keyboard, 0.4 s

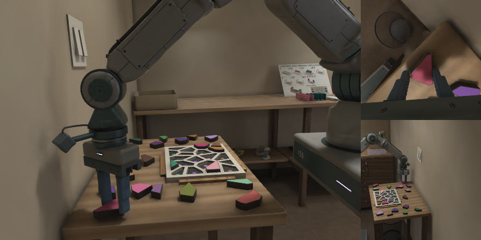R -136 259 487, 0 100 0, -81 0 59, 41. Base. Camera 288, -1 20 98, 100 3 0

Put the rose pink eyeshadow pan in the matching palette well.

> d13 r29 w19 e11 x6
